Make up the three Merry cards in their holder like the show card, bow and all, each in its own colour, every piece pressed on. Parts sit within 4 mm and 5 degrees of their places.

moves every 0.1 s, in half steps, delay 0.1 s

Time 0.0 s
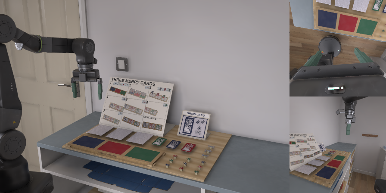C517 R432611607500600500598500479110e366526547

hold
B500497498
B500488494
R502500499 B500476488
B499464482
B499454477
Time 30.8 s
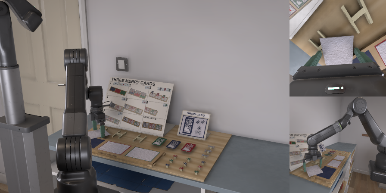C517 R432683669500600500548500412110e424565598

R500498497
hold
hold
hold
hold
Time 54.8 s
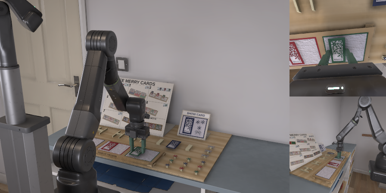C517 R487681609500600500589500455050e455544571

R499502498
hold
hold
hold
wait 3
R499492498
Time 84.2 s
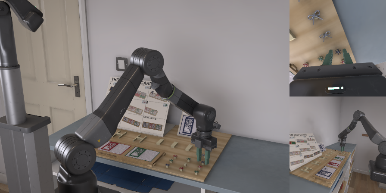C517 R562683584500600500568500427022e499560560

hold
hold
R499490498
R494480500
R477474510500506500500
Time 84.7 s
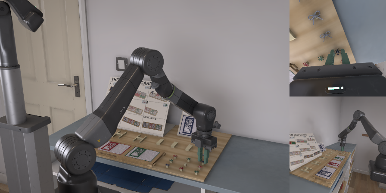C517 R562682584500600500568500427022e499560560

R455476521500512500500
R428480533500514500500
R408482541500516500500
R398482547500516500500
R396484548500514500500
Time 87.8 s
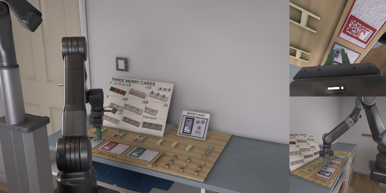C517 R436679644500600500506500400022e426551584

hold
R503498497
hold
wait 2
R500504497500502500500
R500512497
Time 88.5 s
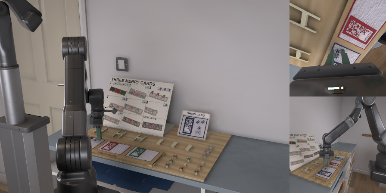C517 R436679644500600500506500400022e426551584

R500512497500502500500
R500508497500502500504
hold
hold
hold
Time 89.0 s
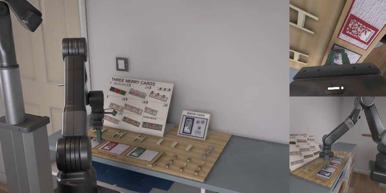C517 R436682644500600500504500400026e426552585

hold
hold
R503492497
R502486496500500500474
R500486497
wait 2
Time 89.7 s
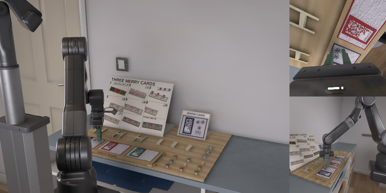C517 R436680644500600500504500400013e426551584

hold
hold
R500500497
R500504497
R500506497
R500506497
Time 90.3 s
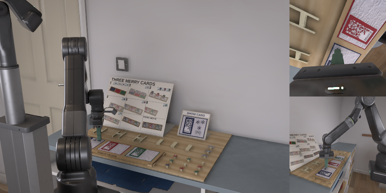C517 R436681644500600499504499400000e426552585

R500506497
hold
hold
R500492497
R502482496500498500534
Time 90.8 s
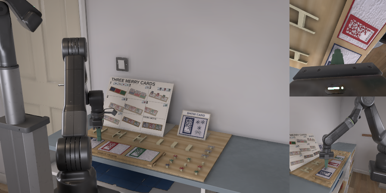C517 R436681644500600500504500400000e426552585

R517478486500488500500
R537478470500478500500
R560478453501474502500
R575480440501474502500
R582482433500474500500
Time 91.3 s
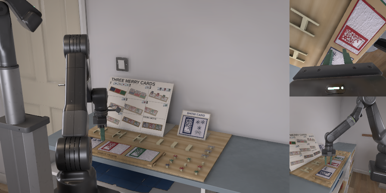C517 R445676637500600500520500402034e433546578

R582484433499474498500
R584486435502474499500
R584488435502472499500
R584492432499472498500
R582496433499474498500
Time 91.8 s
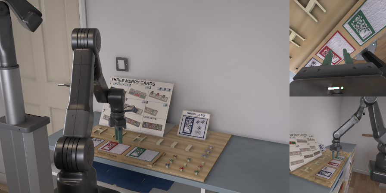C517 R466673621500600501542501409034e442541570

R584498435500474500500
R584498435500474500500
R582502433499474498500
R582504433499474498500
R584508435499472498500
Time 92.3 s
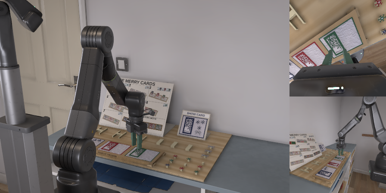C517 R491673602499600500564501424034e456539561

R584510435499472498500
R584512435499474498500
R582514436500474497500
R572514442502474499500
R560514453500474500500
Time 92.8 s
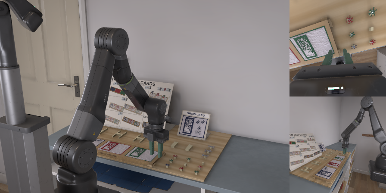C517 R513676585500600500582500442034e471541557

R542510469499478498500
R524508479499486498500
R511504491499492498500
hold
R499498498
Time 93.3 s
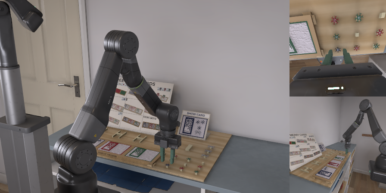C517 R522679579500600500589500455034e476543556

hold
hold
hold
R496500501
hold
hold
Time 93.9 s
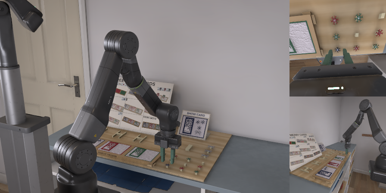C517 R521679579500600500589500455034e476543556

hold
R499508498
R499518498
R499518498
R497512500
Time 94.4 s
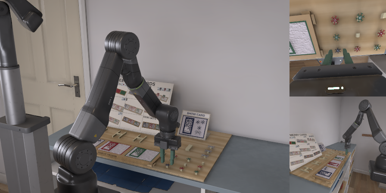C517 R521681579500600500589500455034e477545558

R497506500
hold
hold
R499498498502500499486
hold
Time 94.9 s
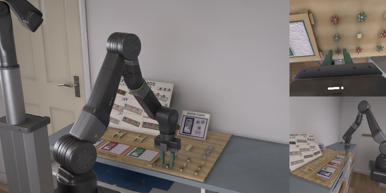C517 R521683579500600500589500455034e478545558

R499498498500500500500
hold
hold
R497490500
R494480500
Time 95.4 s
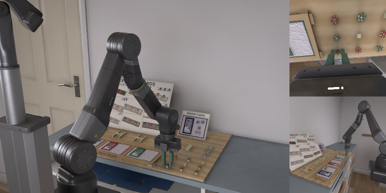C517 R521683579500600500589500455022e478545558

R479474510
R460476524
R436478540
R419480550
R410482555
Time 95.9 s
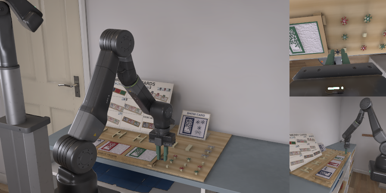C517 R513677584500600500589500455022e470541557

R408484556
R408488559
R408490559
R408492556
R408494556
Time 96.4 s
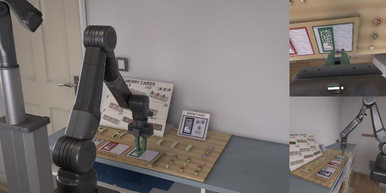C517 R487673601501600500589499455022e451538562

R410498558
R410500558
R410502558
R408506559
R408508559
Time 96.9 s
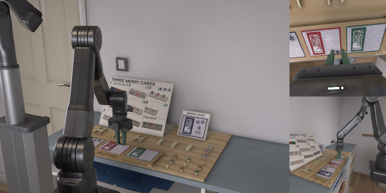C517 R462673617501600500589499455022e439540568

R410510558
R411512556
R411514556
R421514550
R435514541
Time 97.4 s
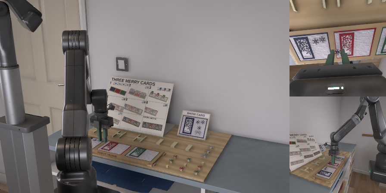C517 R440676631501600500589499455022e428544575

R456512528
R472508517
R488502505
hold
R502498499
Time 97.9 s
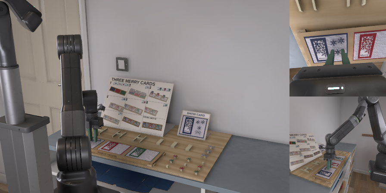C517 R429679638500600500589500455022e422549580

hold
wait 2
R503498497
R505498496
hold
hold
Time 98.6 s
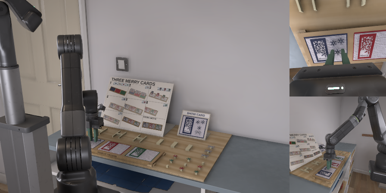C517 R430679638500600500589500455022e423549580

hold
R502504499
R502512499
R502512499
R502508499500500500504
hold
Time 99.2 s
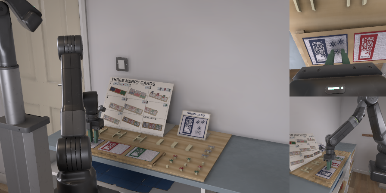C517 R430681638500600500589500455022e423550581

hold
hold
hold
hold
R500492497
R500486497500500500474
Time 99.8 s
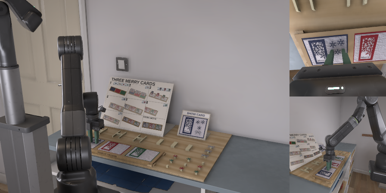C517 R430682638500600500589500455026e423550582

R500488497
hold
hold
hold
R502502499
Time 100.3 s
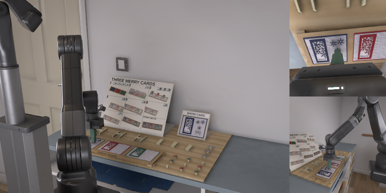C517 R430680638500600500589500455000e423549581

R502506499
R500508497
R500506497
hold
hold
R500492497
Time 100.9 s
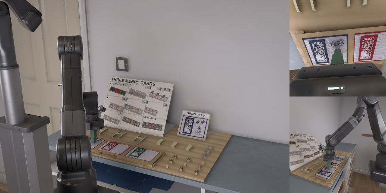C517 R430681638500600500589500455000e422550582

R505484496500502500534
R521478487500506500500
R541480477500512500500
R566482463501514502500
R585484455500514500500
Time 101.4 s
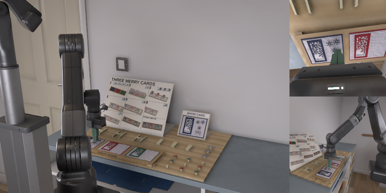C517 R434678636500600500587500451010e425547579

R595484451500514500500
R594486450500514500500
R594486450500514500500
R594488450499514498500
R597490450500512497500
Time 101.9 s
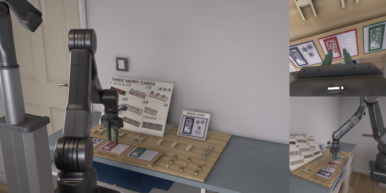C517 R458674624499600500580501439034e438542572

R597492450500512497500
R595494451500514500500
R594496450500514500500
R594498450499514498500
R594498450499514498500
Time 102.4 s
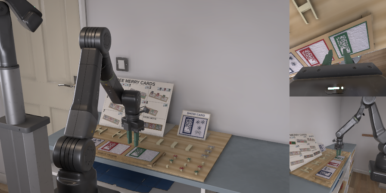C517 R484673611499600500571501430034e452540566

R595500451499514498500
R595500451499514498500
R594502452500514497500
R593504451502514499500
R593504451500512500500
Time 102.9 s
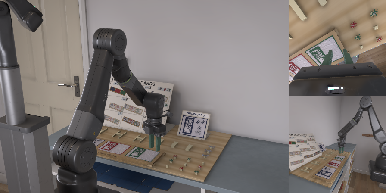C517 R510673598500600500562500421034e466542561

R594506450499512498500
R595508451499514498500
R594510452499514498500
R594510452500514497500
R590510451502514499500
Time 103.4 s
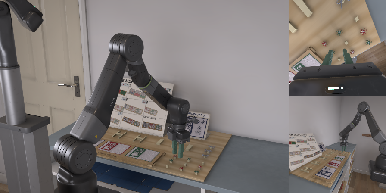C517 R539675584500600500550500414034e485548557

R579510457500514500500
R568510465499512498500
R546508476499510498500
R525506483499508498500
R512502492
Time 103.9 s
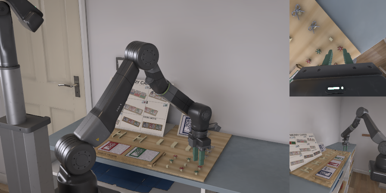C517 R557678575500600500540500408034e495554554

hold
R497498500
hold
hold
hold
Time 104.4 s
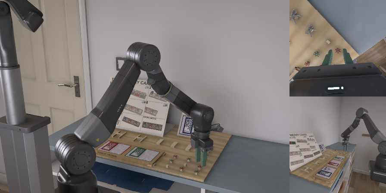C517 R558679574500600500539500408034e496554554

hold
R494498500
hold
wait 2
R499510498
R499518498
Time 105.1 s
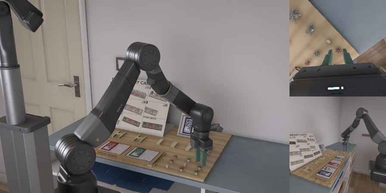C517 R557679574500600500539500408034e496554554

R499518498
R499512498
hold
hold
R497498500502500499486
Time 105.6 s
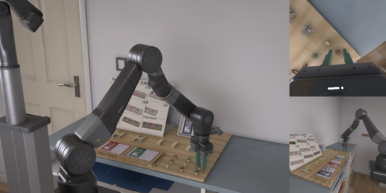C517 R558683574500600500539500408034e497556555

hold
R499498498500500500500
hold
hold
hold
